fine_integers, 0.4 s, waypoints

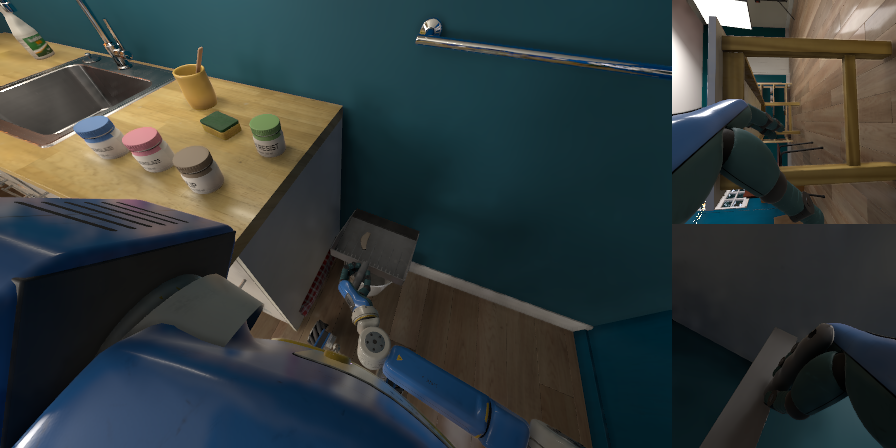R 390 94 659, 95 -1 -30, 2 100 3, 17, tips 15 31 124, 21 62 125, 4 63 125. L -219 219 509, -54 -52 -66, 81 -53 -25, 96, tips 15 12 123, 21 -106 124, 4 -106 125. Base. Camera 114 35 1292, 51 27 -82, 47 -88 0
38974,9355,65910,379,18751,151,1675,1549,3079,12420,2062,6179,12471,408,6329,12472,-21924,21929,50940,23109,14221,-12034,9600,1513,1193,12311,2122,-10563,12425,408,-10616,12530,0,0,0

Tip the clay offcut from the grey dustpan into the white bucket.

36283,7903,57072,494,19703,129,165,1584,5277,11622,2004,4891,11994,455,5595,12178,-21924,21936,50936,23115,14234,-12037,9600,1511,1192,12311,2122,-10561,12426,408,-10614,12531,12,1,4
